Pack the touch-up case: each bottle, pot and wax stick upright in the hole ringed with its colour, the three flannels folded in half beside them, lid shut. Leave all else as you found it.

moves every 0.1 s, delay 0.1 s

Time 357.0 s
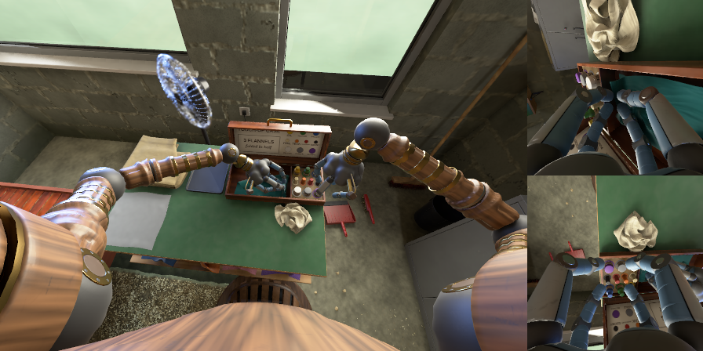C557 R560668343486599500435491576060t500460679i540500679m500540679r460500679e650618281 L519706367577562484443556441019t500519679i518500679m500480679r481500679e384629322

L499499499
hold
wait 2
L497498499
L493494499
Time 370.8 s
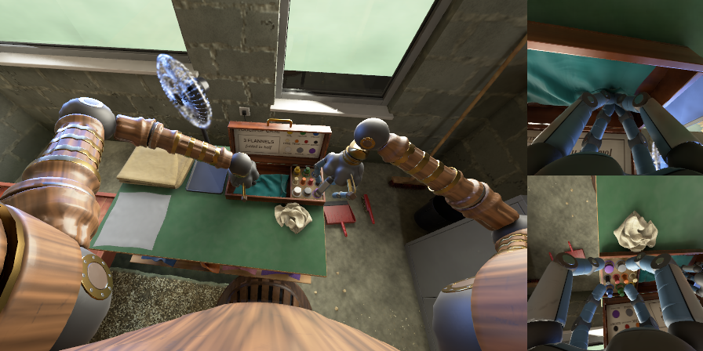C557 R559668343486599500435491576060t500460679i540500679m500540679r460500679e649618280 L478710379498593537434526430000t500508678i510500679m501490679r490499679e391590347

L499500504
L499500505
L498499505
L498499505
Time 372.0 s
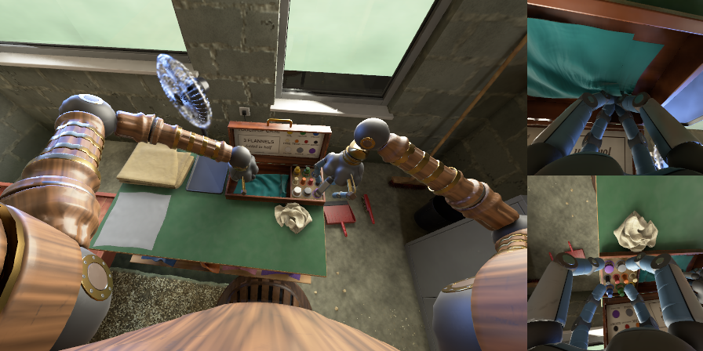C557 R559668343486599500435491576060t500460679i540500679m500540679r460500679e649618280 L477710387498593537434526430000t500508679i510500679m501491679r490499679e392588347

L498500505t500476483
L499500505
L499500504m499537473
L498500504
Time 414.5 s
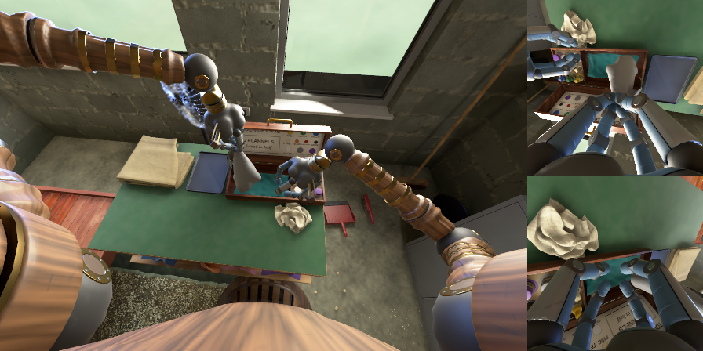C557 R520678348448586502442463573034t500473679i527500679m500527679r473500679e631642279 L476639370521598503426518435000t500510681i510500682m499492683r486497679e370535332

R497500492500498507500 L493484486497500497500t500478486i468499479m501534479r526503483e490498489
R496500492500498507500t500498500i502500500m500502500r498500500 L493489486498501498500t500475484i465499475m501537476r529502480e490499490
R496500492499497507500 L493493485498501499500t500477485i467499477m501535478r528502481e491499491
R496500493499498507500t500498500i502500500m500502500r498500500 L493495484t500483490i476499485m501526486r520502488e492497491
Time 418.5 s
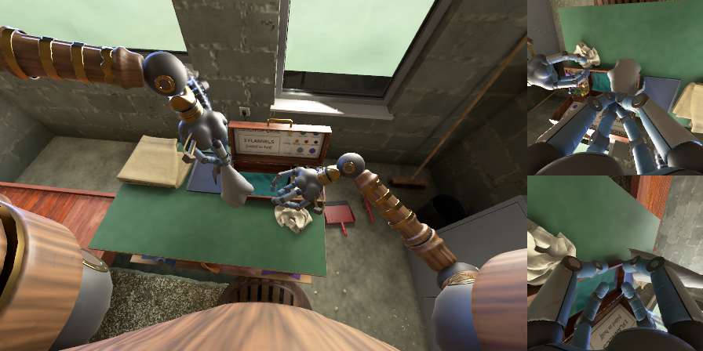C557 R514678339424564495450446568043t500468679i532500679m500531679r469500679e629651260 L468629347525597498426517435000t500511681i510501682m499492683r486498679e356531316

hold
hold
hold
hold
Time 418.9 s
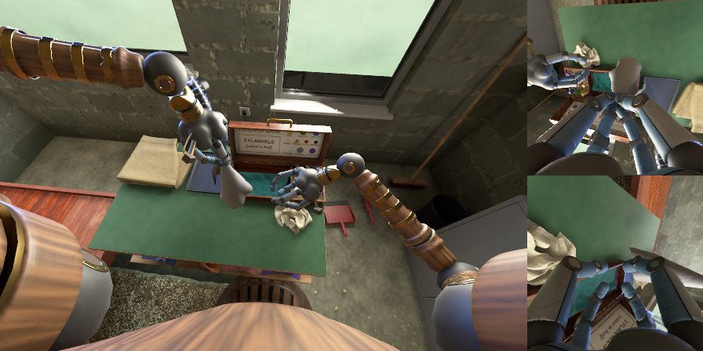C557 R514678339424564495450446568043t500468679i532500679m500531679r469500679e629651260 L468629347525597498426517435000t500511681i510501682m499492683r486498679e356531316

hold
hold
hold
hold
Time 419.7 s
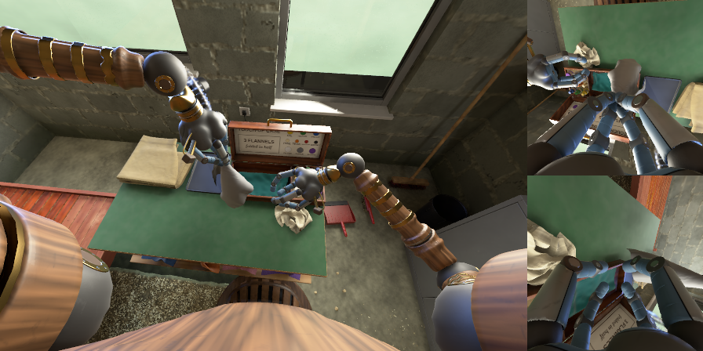C557 R514678339424564495450446568043t500468679i532500679m500531679r469500679e629651260 L468629347525597498426517435000t500511681i510501682m499492683r486498679e356531316

hold
hold
hold
hold
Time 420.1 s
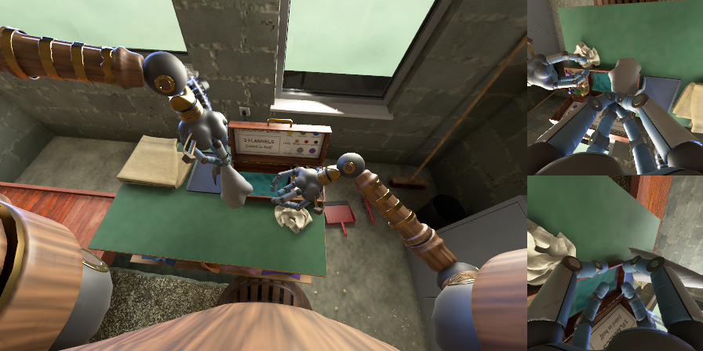C557 R514678339424564495450446568043t500468679i532500679m500531679r469500679e629651260 L468629347525597498426517435000t500511681i510501682m499492683r486498679e356531316

hold
R499499499 L499500499499496500500
R498499499 L499500499499493500500
R497499498500500501500 L499499499498491500500
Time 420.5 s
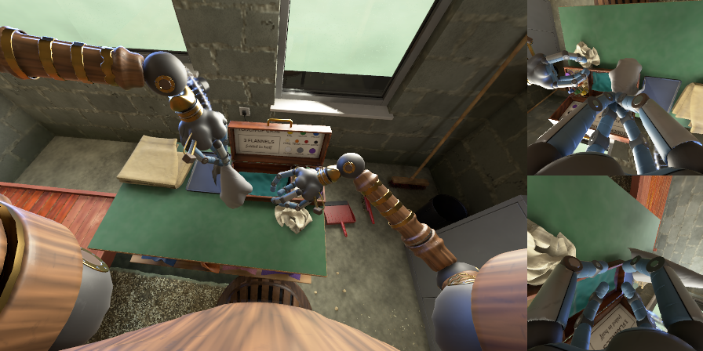C557 R514678339424564495450446568043t500468679i532500679m500531679r469500679e629651260 L468629347525597498428517433000t500511681i510501682m499492683r486498679e356531316

R497498498 L499499499497490500500
R497498498500500501500 L499500499497489500500e504494501
R496498498500500502500 L499500499497488500500
R496498498500501502500 L500500499497486500500t500482490i475499485m501526486r520502488e498507501
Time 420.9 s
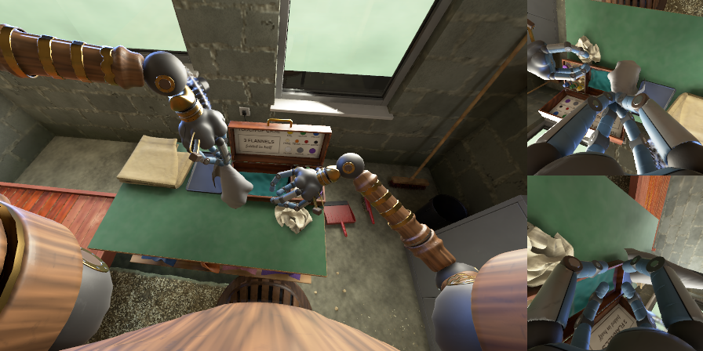C557 R513677339423563495451445568043t500468679i532500679m500531679r469500679e629651260 L468629348525597498439514422000t500511681i510501682m499492683r486498679e357529316

R496497498500501502500 L499499499497485500500e496517502
R495497498 L498499499496485500500t500480488i472499482m501530483r523502486
R495497497500500502500i499500500r501500500 L499500498496485500500t500478486i469499479m501534479r526502483
R495497497500501502500r500499500 L500500498496484500500t500475484i465500476m501537476r530502480
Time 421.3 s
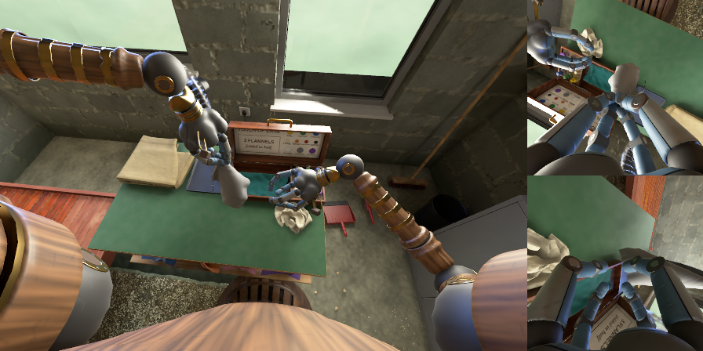C557 R512676338421561496453444568043t500468679i532500679m500531679r469500679e628652259 L468629348525597498458509410000t500511681i510500682m499492683r486498679e355533316

R496497498500501502500 L500499499496484501500t500473482i462499472m501541473r532502477
R495497498500500502500 L499499499496483501500t500471480i459499469m501544469r535502474
R495497498500501502500r501500500 L499500499495483500500
R495497498500501502500t500501500m500499500 L499500499495483500500
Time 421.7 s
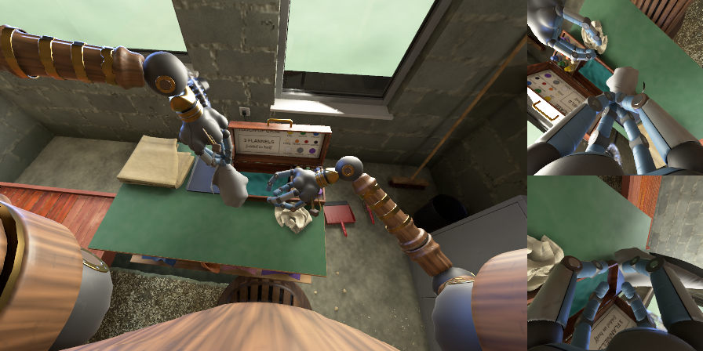C557 R510675338419558496455442568043t500468679i531500679m500531679r469500679e626653257 L468629348525597498482503402000t500511681i509501682m498493682r486498679e356530316

R496497497500501502500 L499500499496483500500e496513501
R495498497500500502500 L499500499496483500500
R495498498500500502500 L499500499496483500500t500473482i462499472m502540473r532502477
R495497498500501502500r499500500 L499499499496483500500t500472482i461499471m502542472r534502476
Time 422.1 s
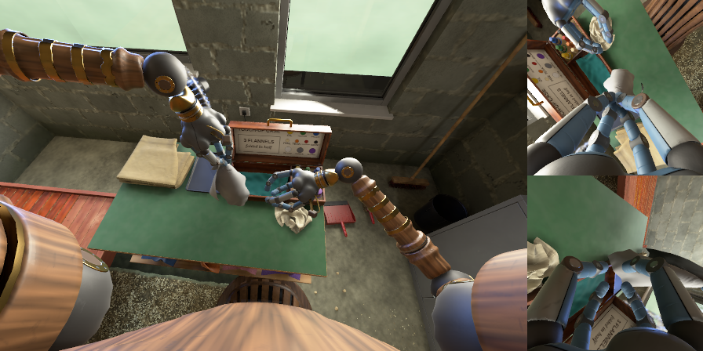C557 R508674337417556497458441569041t500469679i531500679m500531679r470500679e625654256 L468629348525597498509495401000t500511681i509501682m498493682r486498679e355533316

R496497498500501502500r501500500 L500499498496484500500t500471480i459499469m502543470r535502474
R496497498500500502500i499500500r500501500 L499499498496485500500
R496498498500500502500 L499500499496486501500
R496498498500501502500 L499500499496487501500t500476485i466499477m502536477r529502481
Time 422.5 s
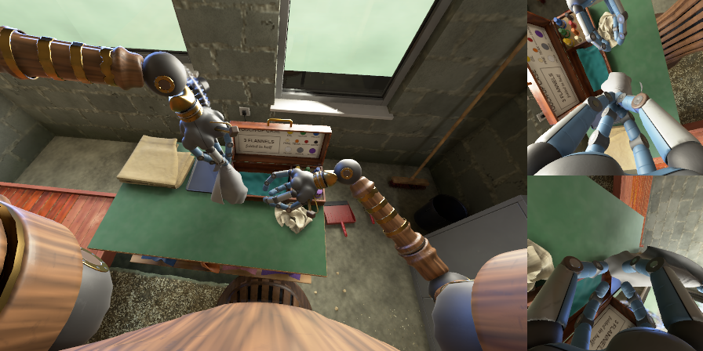C557 R506673337415553498460440569041t500469679i531500679m500531679r470500679e624655255 L468629348525597498533489406000t500511681i509501682m498493683r486498679e356531316

R497498498 L499500499497488500500t500482490i475499485m502527485r520502488
R497498498500500501500 L499499499498488500500t500484491i478500487m502524487r518502490
R496498498500500501500 L499499499498489500500e499505501
R497499498 L499500499497491500500t500482490i476499485m502526486r520502488e496513502
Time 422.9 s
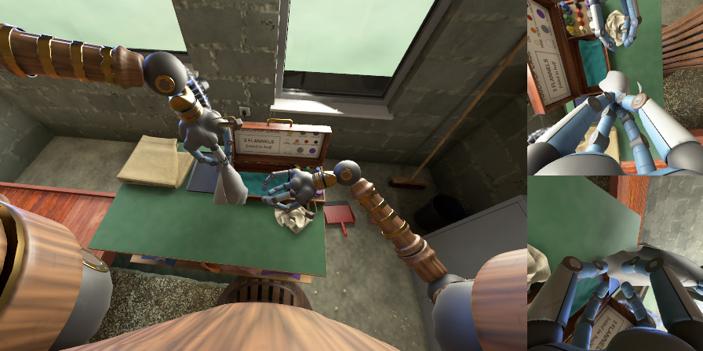C557 R505672336414551498462439570041t500469679i530500679m500530679r470500679e623656254 L468629348525597498551485415000t500511681i509501682m498492683r486498680e357529316

R498499498500500501500 L499500499498492500500t500484490i477499486m502524487r519502489e497513502
hold
L500499498500499500500t500484491
hold
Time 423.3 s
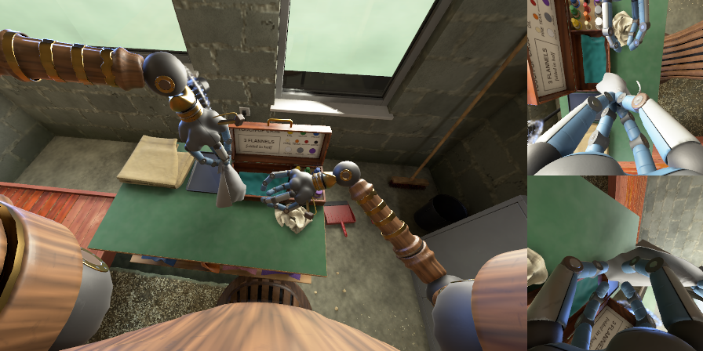C557 R504672336413550498463439570041t500469679i530500679m500530679r470500679e623656253 L468629348525597498561483422000t500511681i509501682m498492683r486498680e355533316

L499500499
hold
hold
hold
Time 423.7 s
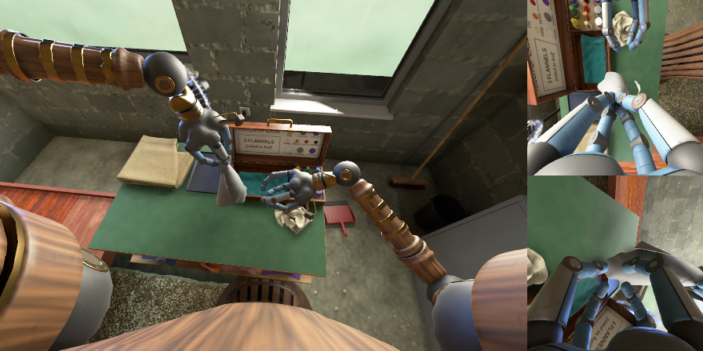C557 R504672336413550498463439570041t500469679i530500679m500530679r470500679e623656253 L468629348525597498561483422000t500511681i509501682m498492683r486498680e355533316

hold
hold
hold
hold
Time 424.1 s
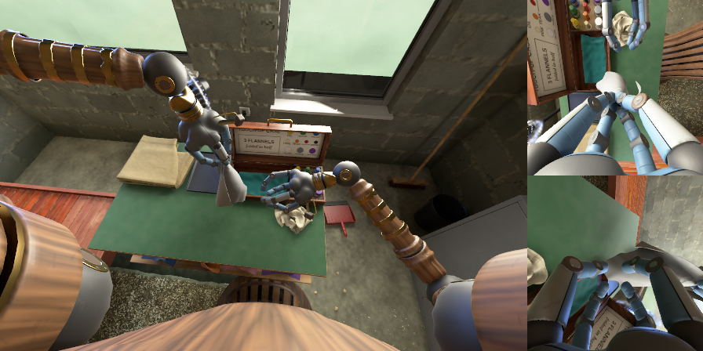C557 R504672336413550498463439570041t500469679i530500679m500530679r470500679e623656253 L468629348525597498560483422000t500511681i509501682m498492683r486498680e355533316

hold
hold
hold
hold
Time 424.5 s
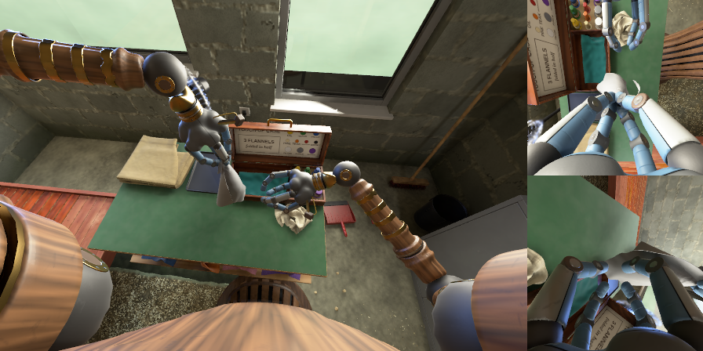C557 R504672336413550498463439570041t500469679i530500679m500530679r470500679e623656253 L468629348525597498560483422000t500511681i509501682m498492683r486498680e355533316

hold
hold
hold
hold
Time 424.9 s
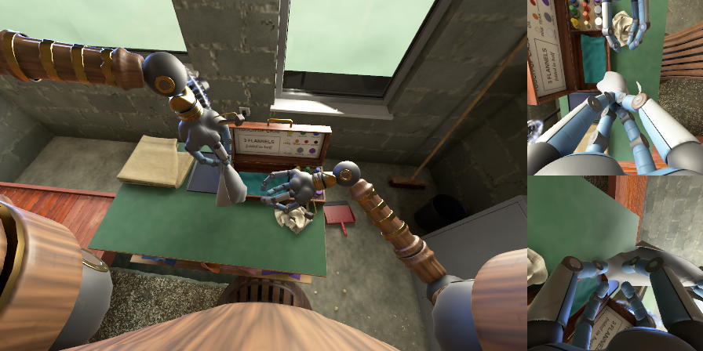C557 R504672336413550498463439570041t500469679i530500679m500530679r470500679e623656253 L468629348525597498560483422000t500511681i509501682m498492683r486498680e355533316

hold
hold
hold
hold
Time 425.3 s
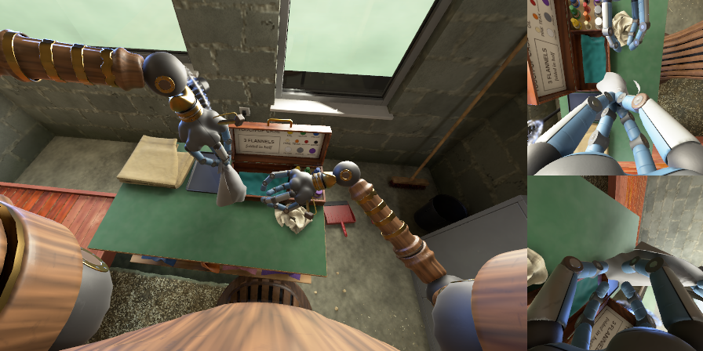C557 R504672336413550498463439570041t500469679i530500679m500530679r470500679e623656253 L468629348525597498560483422000t500511681i509501682m498492683r486498680e355533316

hold
hold
hold
hold
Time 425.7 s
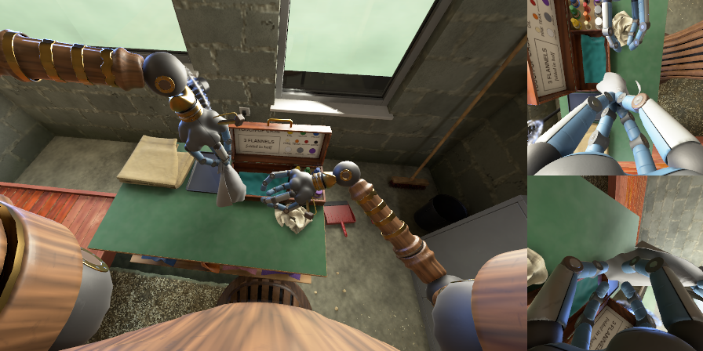C557 R504672336413550498463439570041t500469679i530500679m500530679r470500679e623656253 L468629348525597498560483422000t500511681i509501682m498492683r486498680e355533316

hold
hold
hold
hold
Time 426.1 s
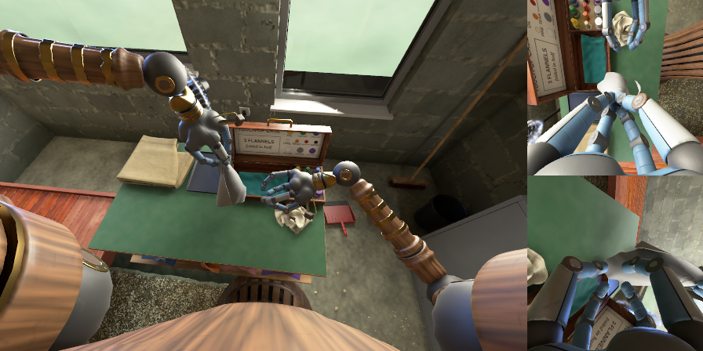C557 R504672336413550498463439570041t500469679i530500679m500530679r470500679e623656253 L468629348525597498560483422000t500511681i509501682m498492683r486498680e355533316

hold
hold
hold
hold
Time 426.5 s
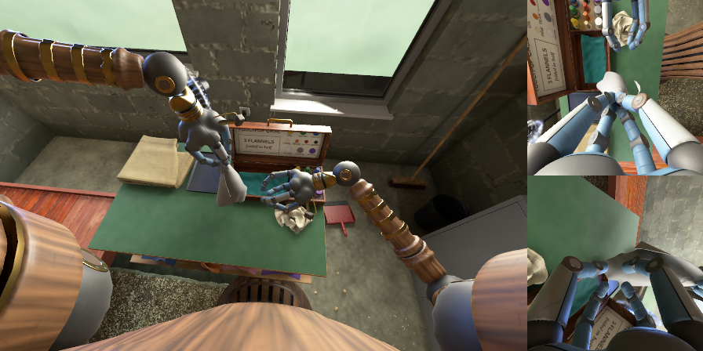C557 R504672336413550498463439570041t500469679i530500679m500530679r470500679e623656253 L468629348525597498560483422000t500511681i509501682m498492683r486498680e355533316

hold
hold
R496496497
R493493494500501501500
R491490492500501502500t500503499i495500498m500496498r505500498
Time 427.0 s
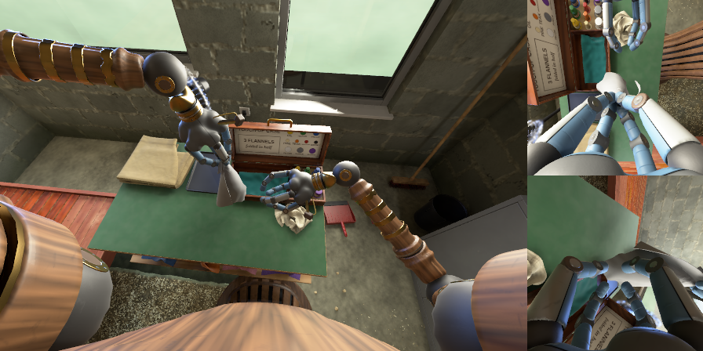C557 R503671335413550498463439570041t500469679i530500679m500530679r470500679e623657253 L468629348525597498560483422000t500511681i509501682m498492683r486498680e355533316

R490489491500501502500t500501500i499500500m500499500r501500500
R488489490500501502500t500502499i496500499m500496499r504500499
R486489490500501503500t500500501i501500501m500500501r499500501
R484490490501501503500t500501499i498500499m500499499r502500499
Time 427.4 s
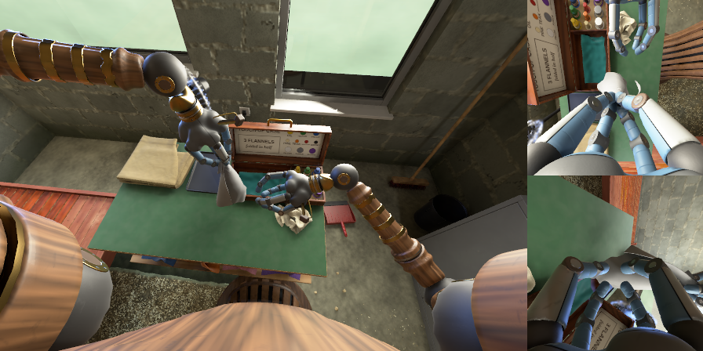C557 R498666332412547500467438571037t500471678i527500678m500528678r473500678e622657252 L468629348525597498560483422000t500511681i509501682m498492683r486498680e355533316

R483490490501501503500t500504498i494500497m500495497r506500497
R482492491500501504500t500500501i501500501m500501501r499500501
R481494492500501504500t500500502i502500502m500501502
R481496493500501504500t500500501i500500501m500500501r501500500
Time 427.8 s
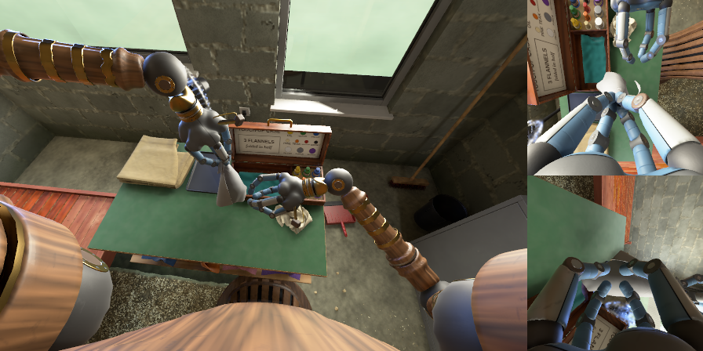C557 R491662328409542502471436571034t500473678i525500677m500526677r475500678e619659250 L468629348525597498560483422000t500511681i509501682m498492683r486498680e355533316

R481497496500502504500t500500501i501500501m500500501r499500501
R480500498t500499500i501500500
R480502499500500501500t500499500e484508504
R480506500500500501500e483508503
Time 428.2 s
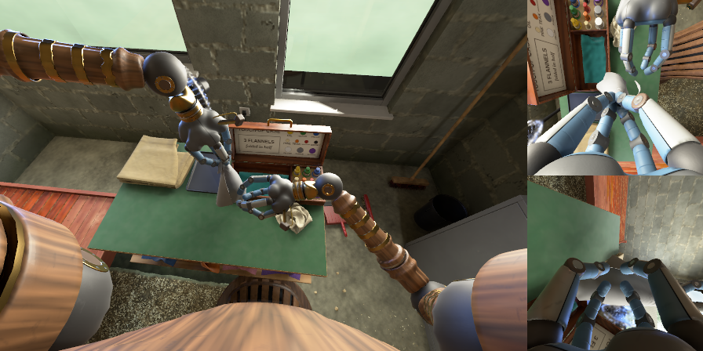C557 R482661327408538503475434571036t500472679i527500679m500527679r473500679e615662250 L468629348525597498560483422000t500511681i509501682m498492683r486498680e355534316

R480508500e485507504
R482508499e487506504
R484506499e488506503
R486506499
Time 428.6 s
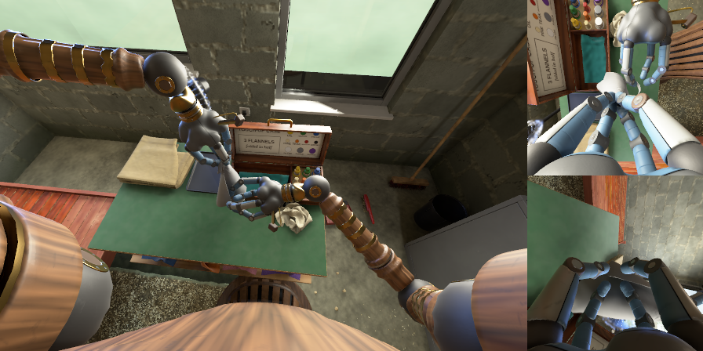C557 R474665327407537503476434571036t500472679i528500679m500528679r473500679e608665251 L468629348525597498560483422000t500511681i509501682m498492683r486498680e356534316

R487505497
R489504497
R492503497
hold
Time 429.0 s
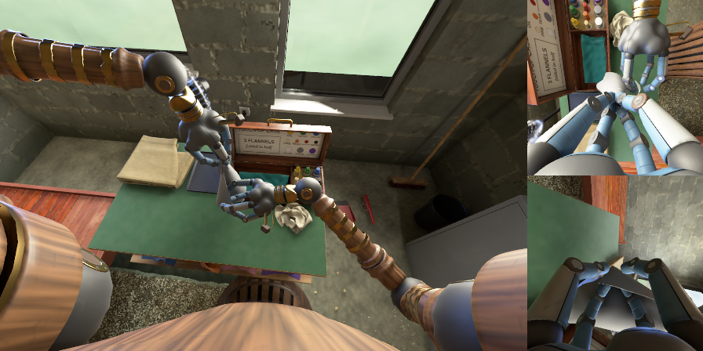C557 R468667327407537503476434572036t500472679i528500679m500528679r473500679e604667253 L468629348525597498560483422000t500511681i509501682m498492683r486498680e356533316

hold
hold
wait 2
R500500500
hold
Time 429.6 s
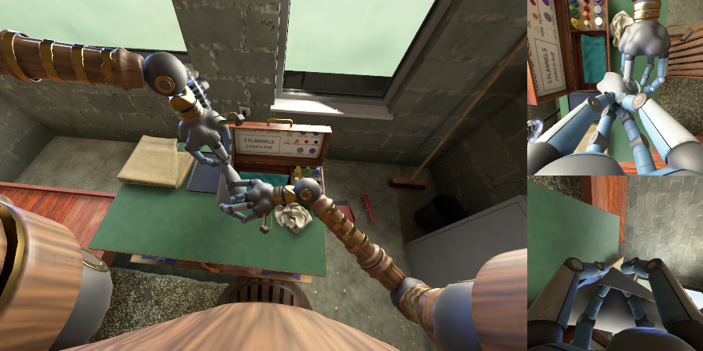C557 R468667327407537503476434572036t500472679i528500679m500528679r473500679e604667253 L468629348525597498560483422000t500511681i509501682m498492683r486498680e355533316

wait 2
Rt500505500i496500500m500494500r506500500
hold
Rt500505500i495500500m500494499r506500499
Rt500505500i495500500m500494499r506500499
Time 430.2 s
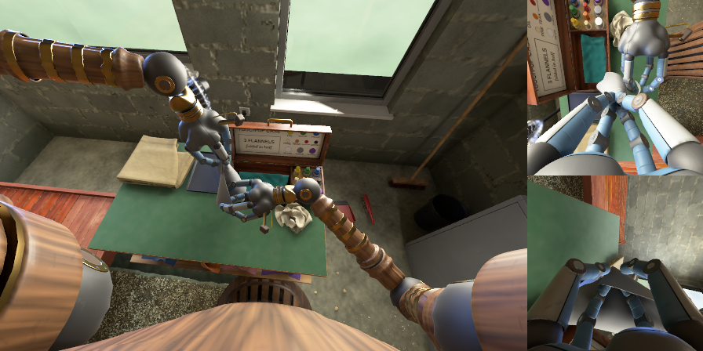C557 R468667327407537503476434572029t500475679i525500679m500524679r476500679e604667253 L468629348525597498560483422000t500511681i509501682m498492683r486498680e356533316

Rt500505500i495500500m500494500r506500500
Rt500505500i495500500
Rt500505500i495500500m500495500r505500500
Rt500505500i495500500m500494500r506500500
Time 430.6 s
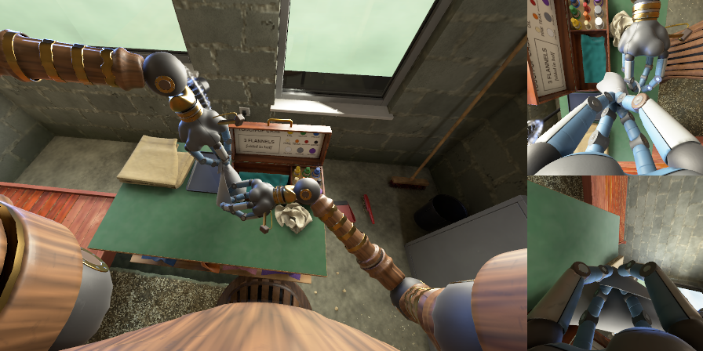C557 R468667327407537503476434572017t500481679i520500679m500518679r482500679e604667253 L468629348525597498560483422000t500511681i509501682m498492683r486498680e356533316

Rt500505500i495500500m500494500r506500500
Rt500505500i494500500m500494500r506500500
Rt500506500i494500500m500493499r507500499
Rt500507499i494500499m500492500r509499500
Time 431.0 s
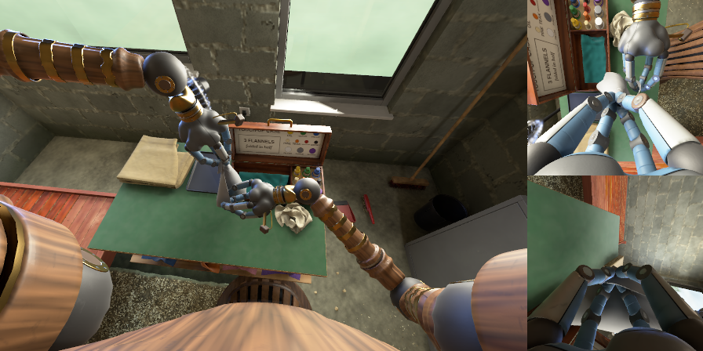C557 R468667327407537503476434572007t500486680i515500680m500513680r487501680e604667253 L468629348525597498560483422000t500511681i509501682m498492683r486498680e356533316

Rt500508499i492501499m501490500r510499500
Rt500504497i490501499m501489498r506499497
Ri489501500
Rt500504497i488501498m501491496r507498495
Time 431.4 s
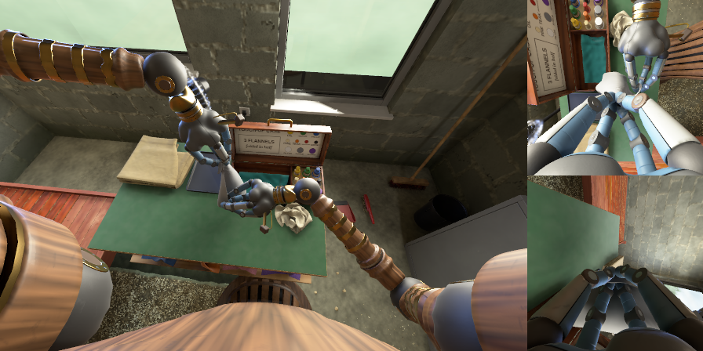C557 R468667327407537503476434572004t500488682i513499682m499512685r487502684e604667253 L468629348525597498560483422000t500511681i509501682m498492683r486498680e356534316

Rt500516493i480502487m502478489r523499489
Rt500525487i468503475m502465478r537500479
Rt500531480i459503465m502455468r547500469
Ri460503467r547500468
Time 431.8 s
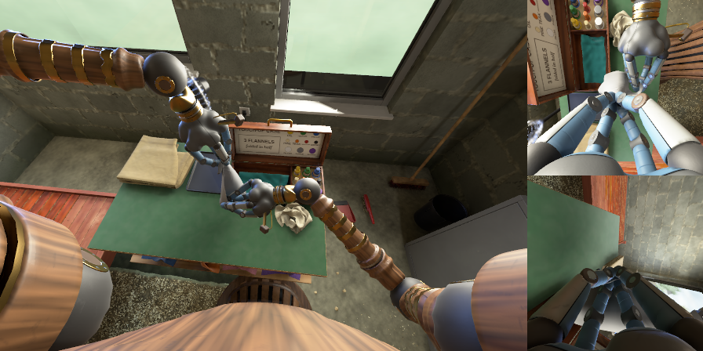C557 R468667327407537503476434572001t500488681i511497683m498509683r487500684e604667253 L468629348525597498560483422000t500511681i509501682m498492683r486498680e356534316

L500499499
Ri461503469r546499467
hold
Rt500528481
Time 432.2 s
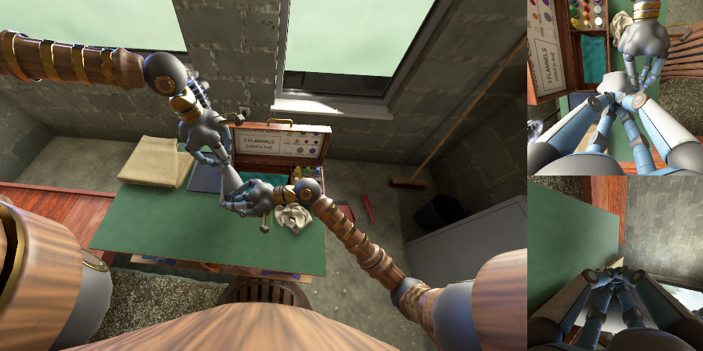C557 R468667327407537503476434572000t500490680i510498681m499510684r488501684e604667253 L468629348525597498560483422000t500511681i509501682m498492683r486498680e356534316

hold
hold
hold
R503498498500500499500 L498499499500501500500
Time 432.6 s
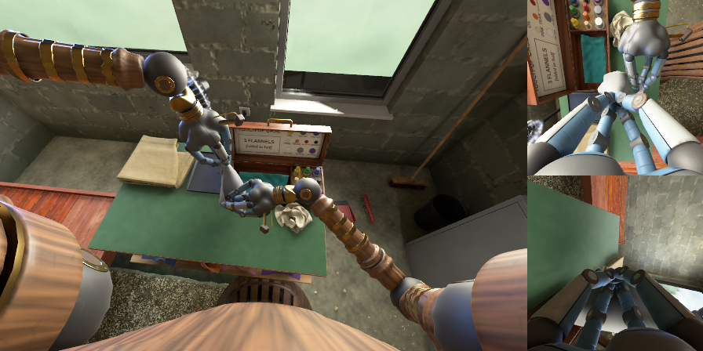C557 R468667327407537503476434572000t500491680i510499681m499511684r488502684e604667253 L468629348525597498560483422000t500511681i509501682m498492683r486498680e356534316

R505497497500500498500 L497499499500502500500
R506496496500500497500i462501470 L496499499501503500500
R507495496500500496500 L495500499501503500500
R509494497500501496500 L494500499501504500500
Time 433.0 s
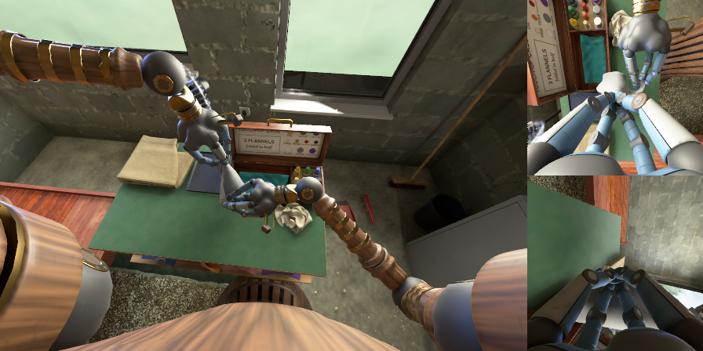C557 R470666326408540503474435572000t500491680i510499681m499511684r489502684e605666253 L467629348525597498558483420000t500511681i509501682m498492683r486498680e355534315

R510493496500501496500e502499501 L493500500501505500500
R511492496500500495500e501499502 L493501500501505500500
R511490497500500494500 L493502499502505500500
R512489497499500494500 L493502498502506500500
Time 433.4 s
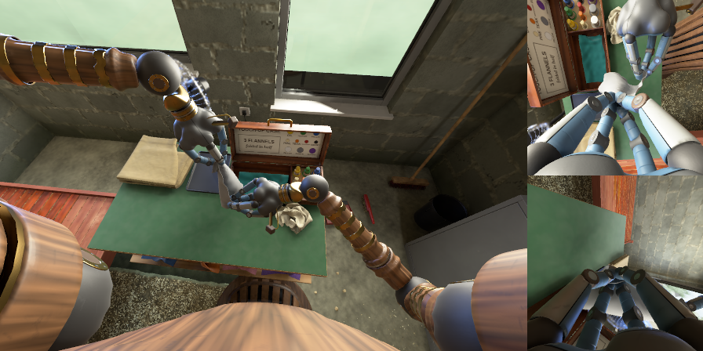C557 R475663325411546504471437572000t500491680i510500681m499511684r489502684e607666253 L464629348525597498552484416000t500511681i509501682m498492683r486498680e353535313

R513489497499500493500 L492502498502507500500
R513488498500500493500 L492503499502507500500
R512486499500500493500 L493504499502507500500
R512485500500500493500 L493505499502507500500
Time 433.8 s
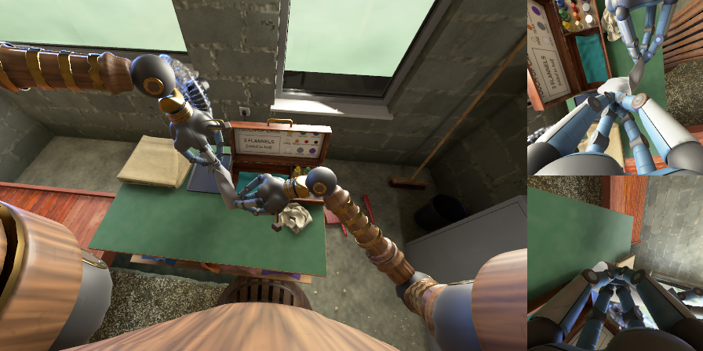C557 R481659325416555504465441572000t500491680i510500681m498511684r489502684e608665257 L461631348525597498544487411000t500511681i509501682m498492683r486498680e350537311

R512485501500501493500e493500516 L493505498502507500500
R512485502499501493500e493499520 L494505498502507500500
R511484503499500492500e495496526 L495506498502508500500
R510484504500500492500e499492529 L496506499502508500500
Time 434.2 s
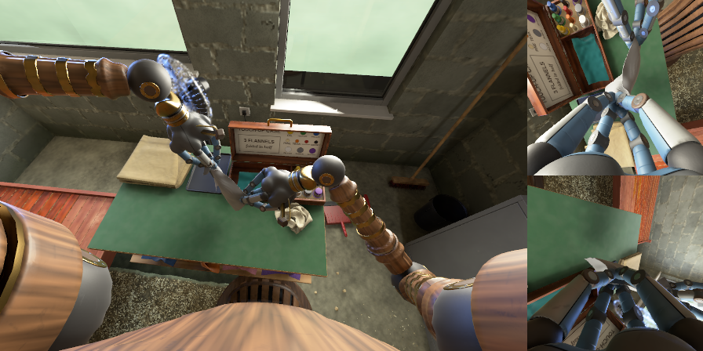C557 R487652325423564504459446573000t500491680i510500681m498511684r489502684e606664264 L458633348525597498533490406000t500511681i509501682m498492683r486498680e348540309

R509484505500500493500 L497506499502507500500t500482490i476499485m502526486r520502488
R508484506500500494500 L497507498502506500500t500484491i478499487m502524487r518502489
R508485506500501494500 L498506498502506500500
R506486505500501494500 L499506498501507500500
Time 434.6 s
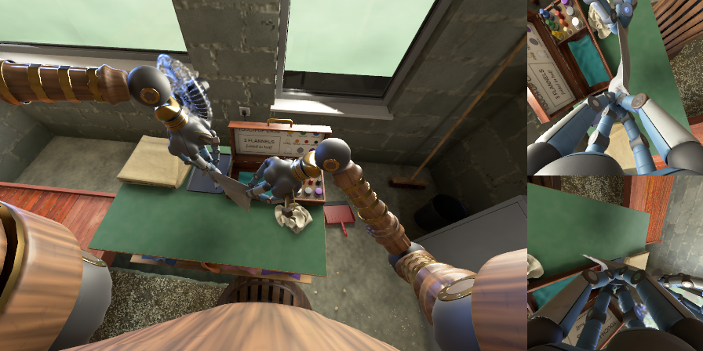C557 R491646328431572504453451574001t500491680i510500680m498511684r489502684e607659278 L457636348525597498523492403000t500511681i509501682m498492683r486498680e347543308

R505486506500500494500 L499506498501506500500
R505487507500500495500 L499505499502505500500
R504489506500500496500 L499504498502505500500
R504490504500500496500 L500504498501504500500t500481489i474499484m502528484r522502487e499502501
